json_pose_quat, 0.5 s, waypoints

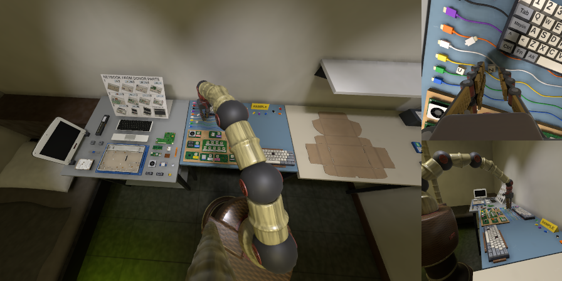R 581 555 43, 0 0 -100, 74 -68 -1, 26. Base. Camera 35 228 915, 40 20 -90, 46 -89 0
{"arm": {"position": [0.581, 0.555, 0.043], "rotation": [0.003, -0.916, -0.402, 0.000], "gripper": 0.026}, "base": [0.000, 0.000, 0.000]}

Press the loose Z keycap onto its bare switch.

{"arm": {"position": [0.581, 0.555, 0.034], "rotation": [0.002, -0.914, -0.406, 0.001]}}
